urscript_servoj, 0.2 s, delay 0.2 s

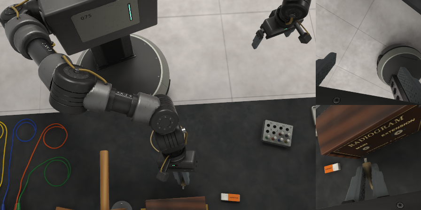R joints 117 -12 -124 67 -56 5 -156, 697 38 90, 58 2 -82, -41 -85 -32, 13. L joints -9 131 13 116 -70 36 131, 383 484 160, 0 0 -100, 0 -100 0, 110. Torso joints 546. Base. Camera 729 -56 1135, -27 10 -96, 37 93 0
servoj([2.0453, -0.2098, -2.1660, 1.1720, -0.9705, 0.0824, -2.7166]) # right
rq_move(226) # right
servoj([-0.1629, 2.2933, 0.2265, 2.0316, -1.2138, 0.6292, 2.2946]) # left
rq_move(0) # left
set_torso([0.546])
set_base([0.000, 0.000, 0.0000])

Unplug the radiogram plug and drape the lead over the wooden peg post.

servoj([2.1807, -0.2099, -2.0762, 1.1589, -1.1439, 0.1008, -2.4551]) # right
rq_move(255) # right
set_base([0.000, 0.000, 0.0005])
